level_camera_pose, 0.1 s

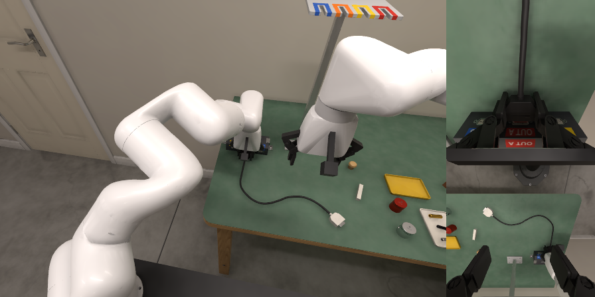R 218 419 357, 0 100 0, -98 0 18, 89. L 93 683 620, 0 100 0, -98 0 19, 38. Camera 1507, 0 72 69, 100 0 0
R554605339500600500402500518089 L523671405500600500402500519038

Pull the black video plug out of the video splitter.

L523671406500600500402500518029
